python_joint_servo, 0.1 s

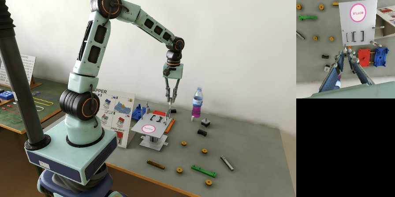R joints 9 22 -25 103 11 57 -48, 437 -226 267, 0 1 -100, -17 98 1, 15. Torso joints 373. Base. Camera -459 -486 743, 81 35 -46, 40 -92 0
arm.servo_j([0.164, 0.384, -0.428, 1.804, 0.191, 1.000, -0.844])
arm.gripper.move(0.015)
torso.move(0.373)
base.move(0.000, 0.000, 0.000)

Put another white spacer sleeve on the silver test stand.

arm.servo_j([0.165, 0.385, -0.427, 1.806, 0.192, 0.998, -0.845])
arm.gripper.move(0.007)
